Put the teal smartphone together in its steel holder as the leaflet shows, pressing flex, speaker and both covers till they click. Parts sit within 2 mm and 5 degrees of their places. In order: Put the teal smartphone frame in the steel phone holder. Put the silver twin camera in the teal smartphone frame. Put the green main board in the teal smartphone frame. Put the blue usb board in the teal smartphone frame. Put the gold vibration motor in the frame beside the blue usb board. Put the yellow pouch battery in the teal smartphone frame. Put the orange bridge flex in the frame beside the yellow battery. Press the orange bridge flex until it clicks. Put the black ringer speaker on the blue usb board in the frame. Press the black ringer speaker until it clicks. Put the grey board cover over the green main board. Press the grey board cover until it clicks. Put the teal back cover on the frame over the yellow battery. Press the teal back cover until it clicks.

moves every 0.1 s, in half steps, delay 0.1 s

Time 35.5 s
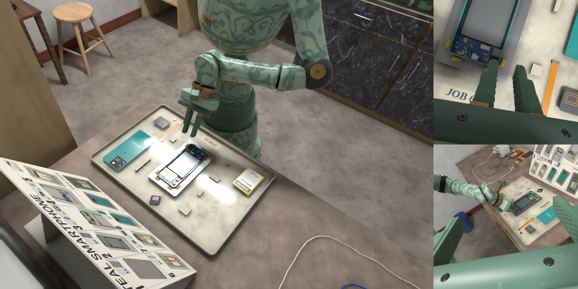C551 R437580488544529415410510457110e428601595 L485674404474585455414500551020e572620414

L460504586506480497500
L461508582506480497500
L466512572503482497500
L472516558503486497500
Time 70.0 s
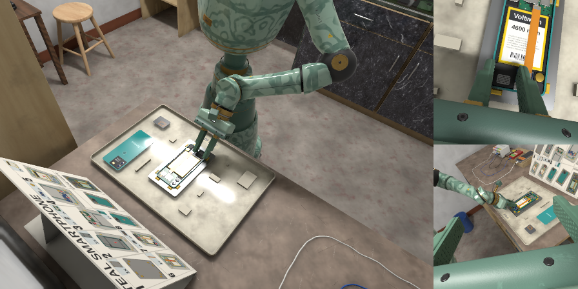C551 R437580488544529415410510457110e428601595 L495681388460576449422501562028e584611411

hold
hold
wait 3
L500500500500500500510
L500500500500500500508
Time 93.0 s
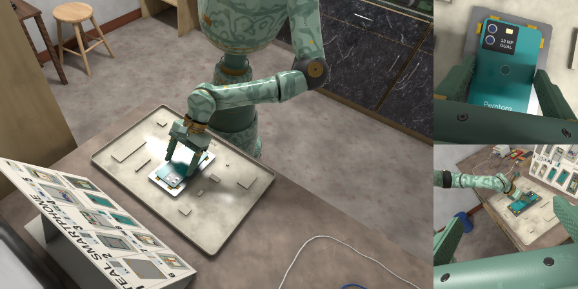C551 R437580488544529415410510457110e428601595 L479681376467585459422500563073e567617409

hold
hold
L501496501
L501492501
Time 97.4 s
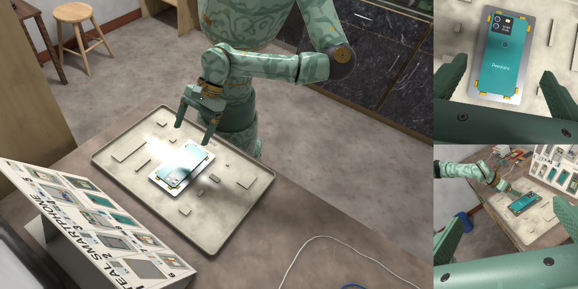C551 R437580488544529415410510457110e428601595 L488656387467585458422501563090e578605403

L507482507
hold
hold
hold
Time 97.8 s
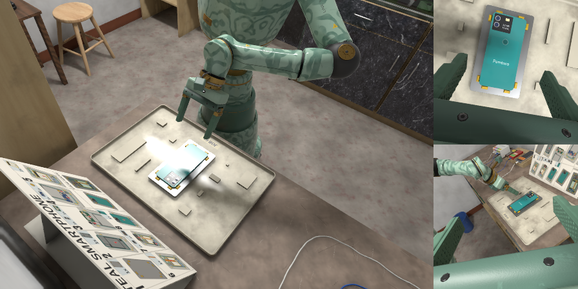C551 R437580488544529415410510457110e428601595 L489653388467585459422501563090e579602403

L500500500
hold
hold
hold
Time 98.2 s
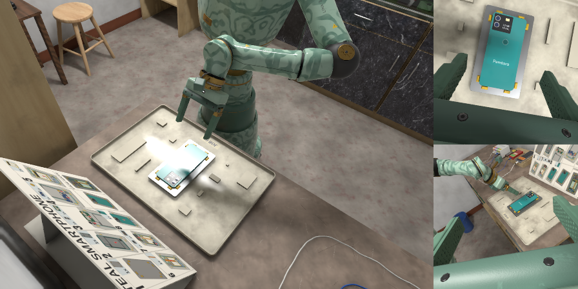C551 R437580488544529415410510457110e428601595 L489653388467585459422501563090e579602403

hold
hold
hold
hold
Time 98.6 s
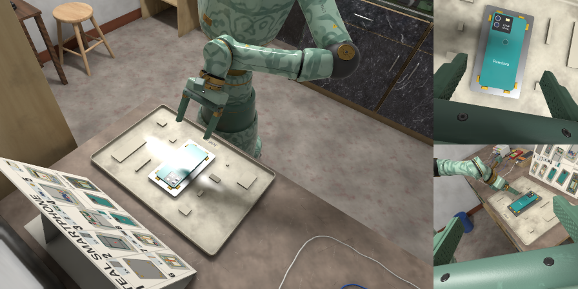C551 R437580488544529415410510457110e428601595 L489653388467585459422501563090e579602403

done
